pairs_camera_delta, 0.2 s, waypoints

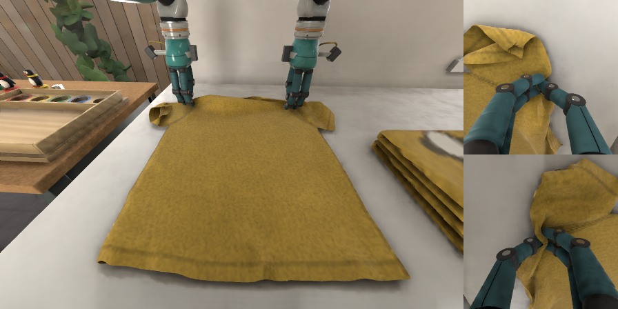R 164 -145 448, 0 75 66, 3 66 -75, 0, tips 0 -3 146, 12 9 147, -12 9 147. L -125 -158 464, 0 74 67, 14 -66 73, 0, tips 0 3 145, 12 -3 146, -12 -7 147. Base. Head 3 42. Camera 213, 0 -74 -67

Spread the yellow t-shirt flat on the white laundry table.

R: position x=+0 y=-5 z=-3 rotation rx=+0.0 ry=-0.1 rz=+0.0 thumb thumb_x=+0 thumb_y=+27 thumb_z=-17 index index_x=+0 index_y=-20 index_z=-10 middle middle_x=+0 middle_y=-21 middle_z=-10 | L: position x=-1 y=-8 z=-5 rotation rx=-0.1 ry=-0.1 rz=+0.0 grip=+1 thumb thumb_x=+0 thumb_y=-25 thumb_z=-16 index index_x=+0 index_y=+18 index_z=-10 middle middle_x=+0 middle_y=+20 middle_z=-10 | base forward=+0 left=+0 turn_left=+0.0
